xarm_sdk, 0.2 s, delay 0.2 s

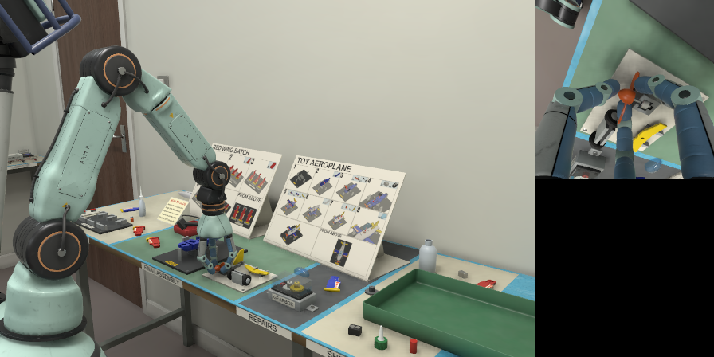R 359 -41 32, 0 0 -100, 100 0 0, 20, tips 0 -15 147, 18 10 147, -16 9 147. Base. Camera -391 -948 518, 71 67 -21, 69 -73 -2
arm.set_servo_cartesian([359.5, -40.6, 31.5, 179.8, 0.3, 90.2])
arm.set_gripper_position(120)
arm.move_thumb(0.0, -14.8, 147.0)
arm.move_index(18.1, 10.3, 147.1)
arm.move_middle(-16.1, 9.0, 147.4)
base.move(0.0, 0.0, 0.0)

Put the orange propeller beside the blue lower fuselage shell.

arm.set_servo_cartesian([359.4, -41.1, 30.9, 179.8, 0.3, 90.2])
arm.set_gripper_position(17)
arm.move_thumb(0.0, -10.7, 145.4)
arm.move_index(11.7, 6.6, 144.0)
arm.move_middle(-9.7, 5.9, 144.4)
base.move(0.0, 0.1, 0.0)
